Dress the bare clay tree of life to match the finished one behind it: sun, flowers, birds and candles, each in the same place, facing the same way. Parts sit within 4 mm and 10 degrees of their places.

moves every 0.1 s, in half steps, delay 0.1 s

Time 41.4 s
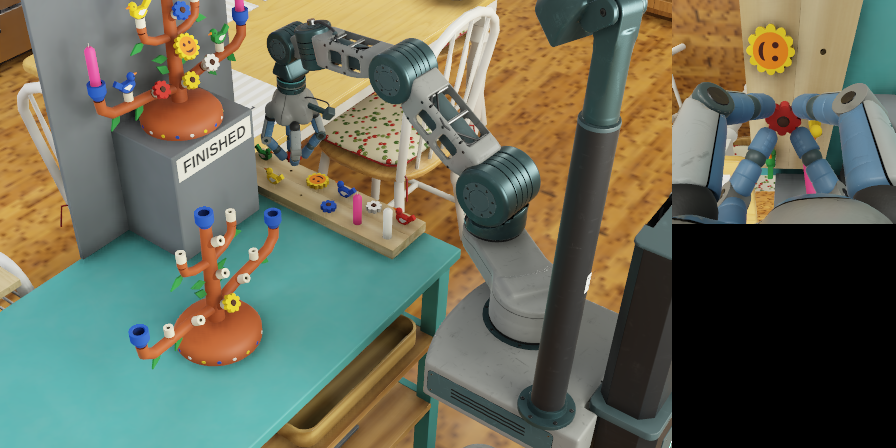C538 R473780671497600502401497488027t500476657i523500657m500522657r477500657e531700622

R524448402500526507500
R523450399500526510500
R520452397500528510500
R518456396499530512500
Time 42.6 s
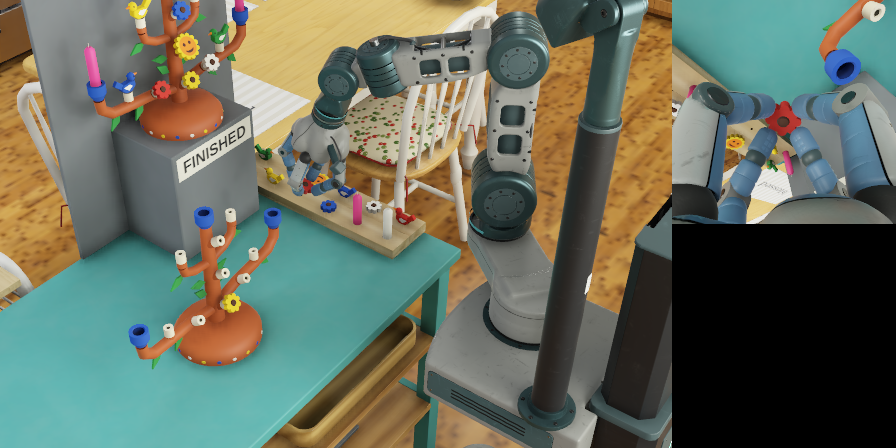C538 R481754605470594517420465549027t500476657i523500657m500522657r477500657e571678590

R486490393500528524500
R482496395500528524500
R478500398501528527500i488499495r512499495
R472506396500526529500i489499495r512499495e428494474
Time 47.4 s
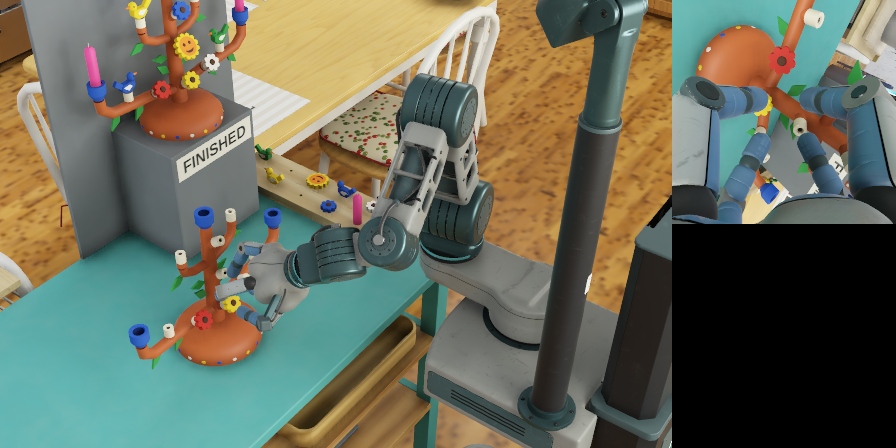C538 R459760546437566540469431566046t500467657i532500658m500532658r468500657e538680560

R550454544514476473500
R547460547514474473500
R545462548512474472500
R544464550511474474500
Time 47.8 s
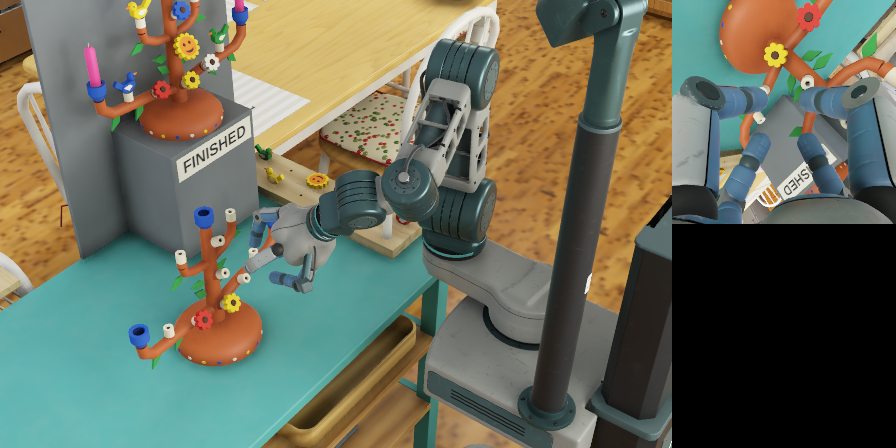C538 R469751555443575535445434551046t500467657i532500658m500532658r468500657e548678578

R542468548510472475500
R541472550510470475500
R539476553510470475500
R537478552509470477500
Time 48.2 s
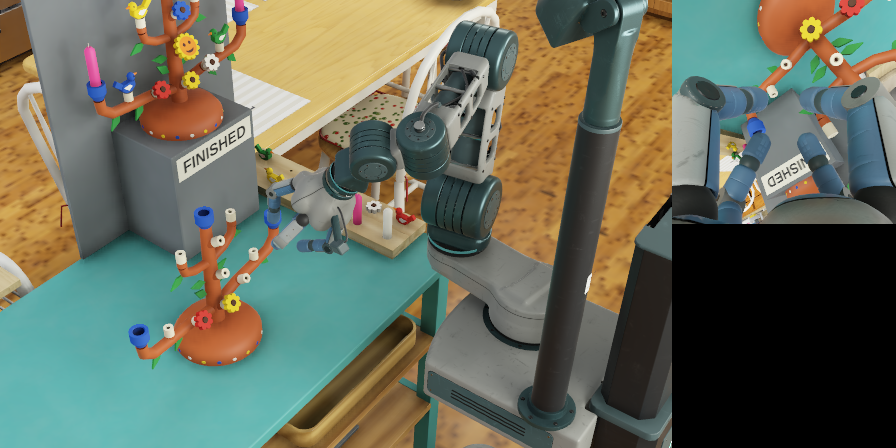C538 R478744565451582529424443533046t500467657i532500658m500532658r468500657e557679591

R536480554508470478500
R536484554509470480500
R535488555509468480500
R533490554508468478500
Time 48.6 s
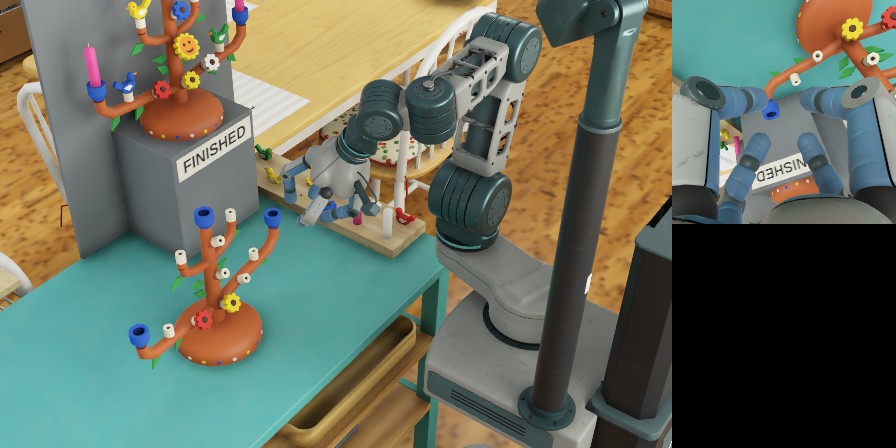C538 R486741576458588524411455510046t500467657i532500658m500532658r468500657e568681599

R532492556506468480500
R532494556505466482500
R531498558505466482500
R531502558505466482500
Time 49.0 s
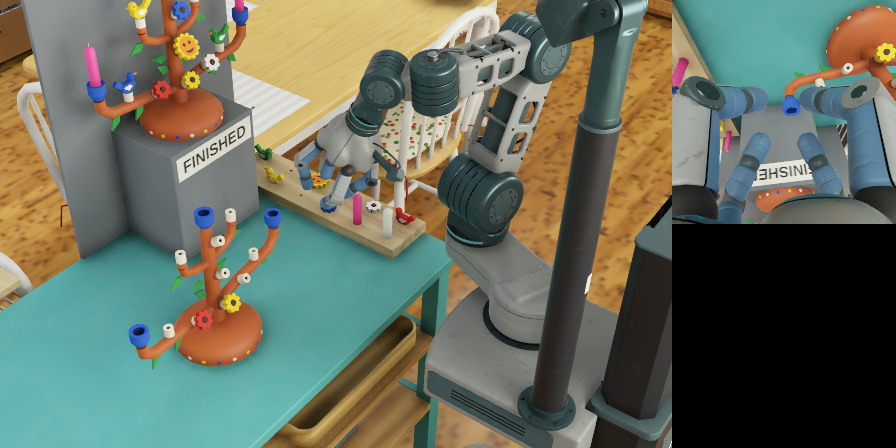C538 R493739588466592518406468486046t500467657i532500658m500532658r468500657e580682598

R528506558506466485500
R527508560506464485500
R527510560504464483500
R525514559503466485500
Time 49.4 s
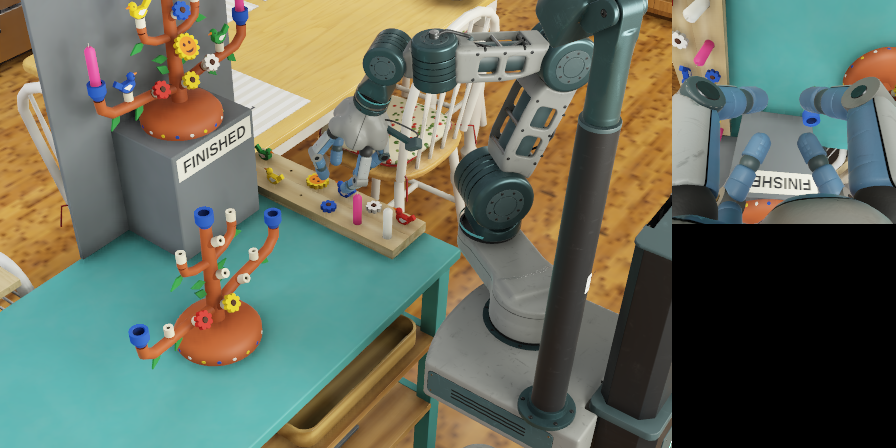C538 R500741600473595514410481460046t500467657i532500658m500532658r468500657e588681591

R525516559502466487500
R524520560504464488500
R521524561504464488500
R520528560504464488500
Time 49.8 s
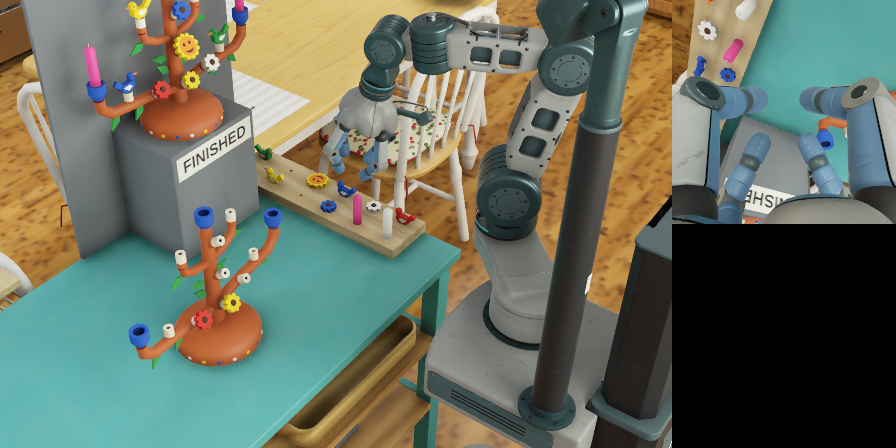C538 R505745613480598510423490437046t500467657i532500658m500532658r468500657e587679587

R521532561502464487500
R520538560501464488500
R517542560502464489500
R515546559502462489500
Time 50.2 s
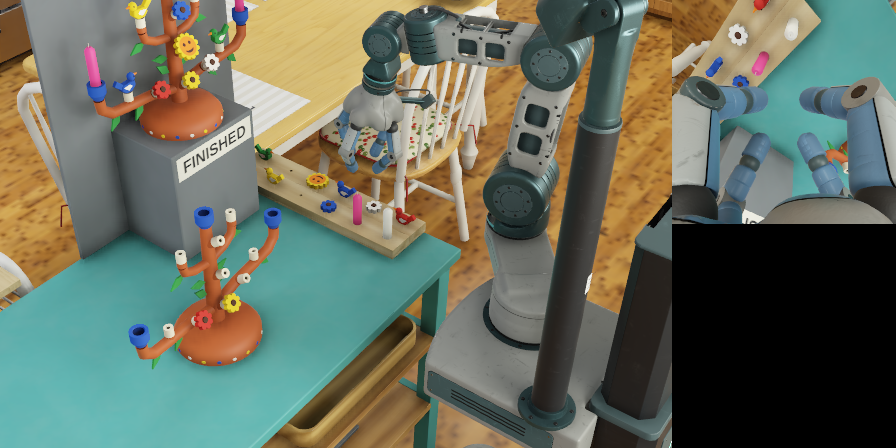C538 R509752626487599506442497419046t500467657i532500658m500532658r468500657e580678590

R516550557500462490500
R513558558500464490500
R512566557501464491500
R509576550501462491500
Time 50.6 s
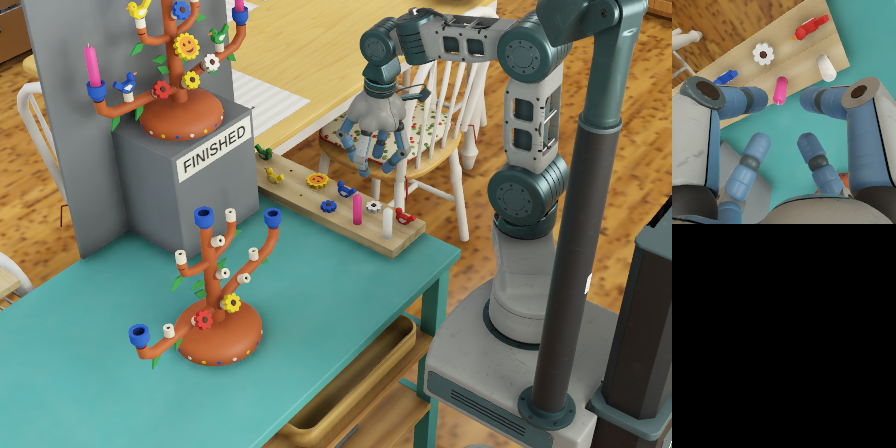C538 R513764638493600503466500406046t500467657i532500658m500532658r468500657e572678597

R508584545498464492500
R505580535498470492500
R502564521499478494500
R501540506501486498500
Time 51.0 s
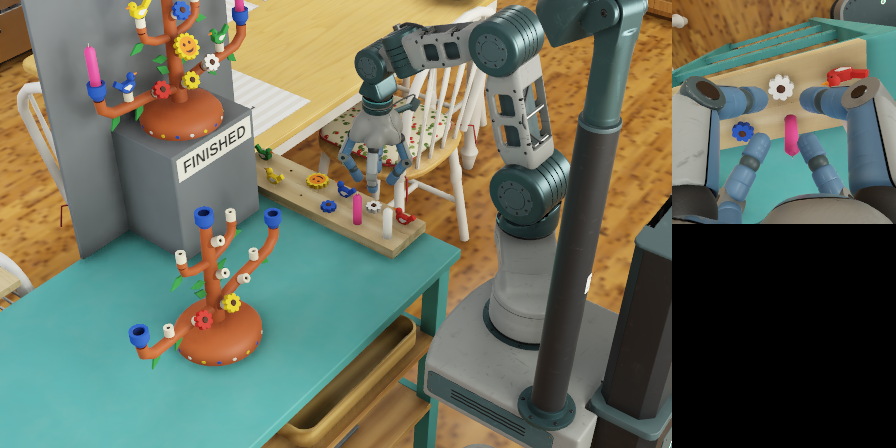C538 R514781647500600499490499400046t500467657i532500658m500532658r468500657e563682607

R500518500
hold
hold
hold
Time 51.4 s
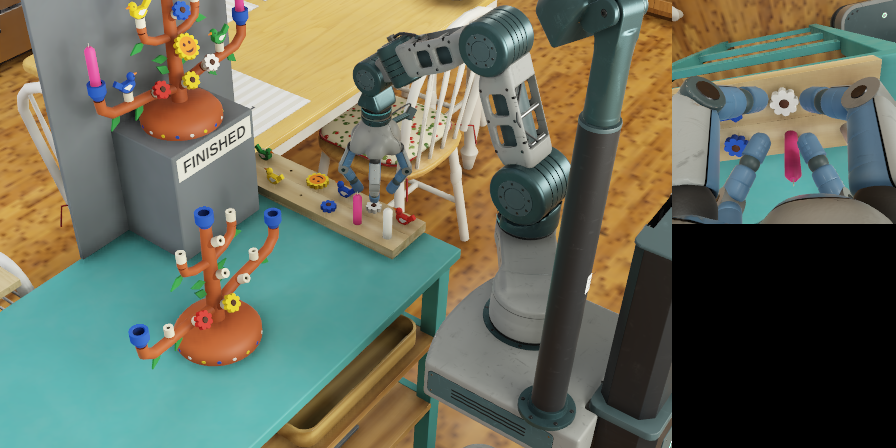C538 R514785647500600500494500400046t500467657i532500658m500532658r468500657e562683607

R498516499
R498532499
R498542499
R498540499
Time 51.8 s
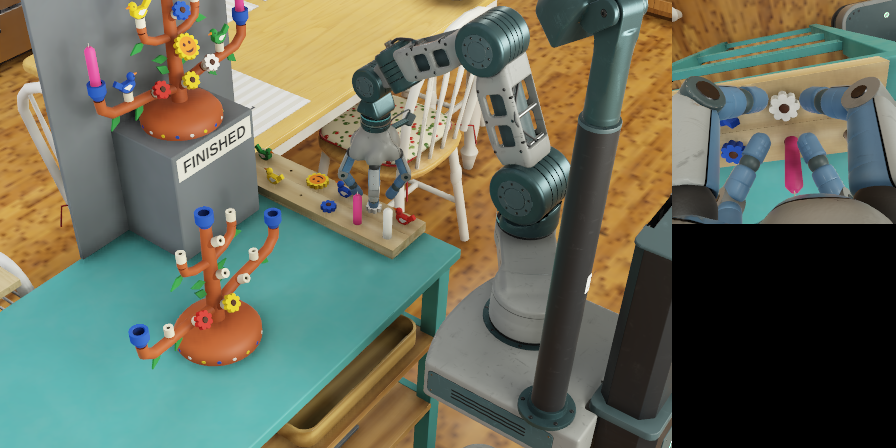C538 R514790647500600500494500400046t500467657i532500658m500532658r468500657e560684609

R500532500
R500520500
R501510498
R501502498
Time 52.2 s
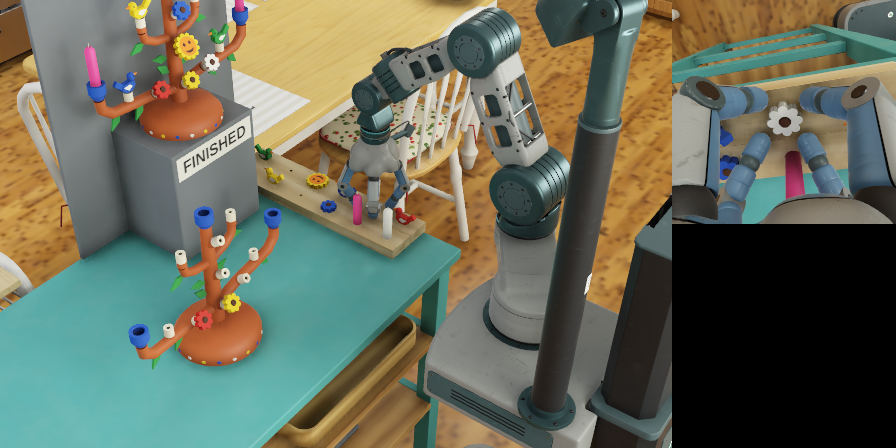C538 R514795647500600500494500400046t500467657i532500657m500532657r468500657e558685610

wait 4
R501502503i501500500m500501500
hold
hold
R500502500
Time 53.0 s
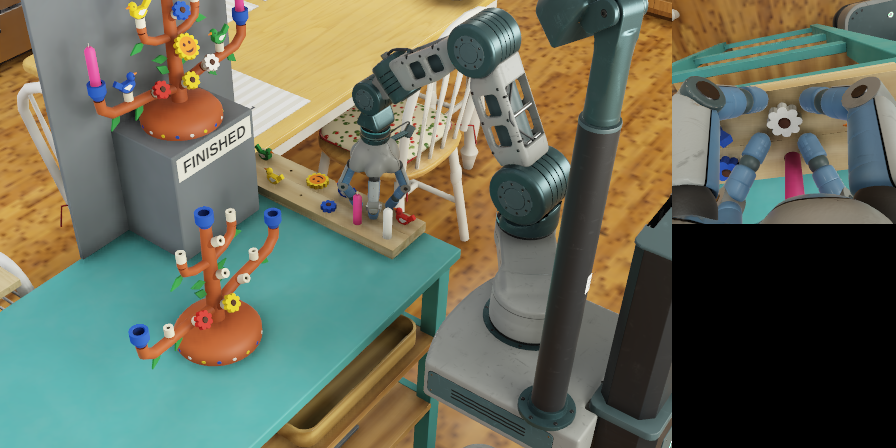C538 R514795647500600500494500400047t500467657i532500657m500533657r468500657e558685611

hold
Rt500504500i496500500m500496500r505500500
hold
Rt500504500i496500500m500495500
Rt500504500i496500500m500495500r505500500
Rt500504500i496500500m500495500r505500500
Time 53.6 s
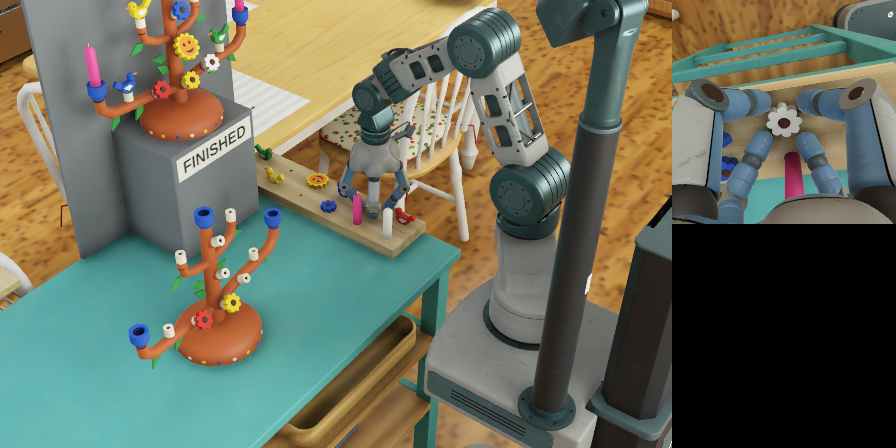C538 R514795647500600500494500400039t500471657i529500657m500530657r472500657e558685611

Rt500504500i496500500m500495500
Rt500504500i496500500m500495500r505500500
Rt500504500i496500500m500495500r505500500
Rt500504500i501500500m500499500r499500500
